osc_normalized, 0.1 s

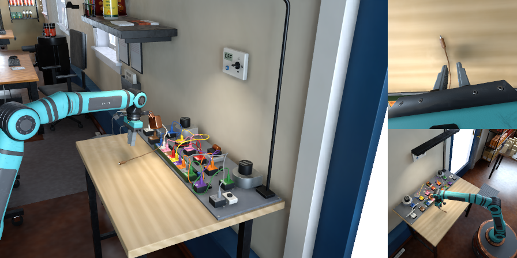R 837 43 91, -14 4 -99, 21 98 1, 21. Camera -128 -1201 802, 70 61 -38, 66 -75 2

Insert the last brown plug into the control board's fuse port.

[-0.045, -0.015, -0.059, 0.022, 0.092, 0.018, 0.62]
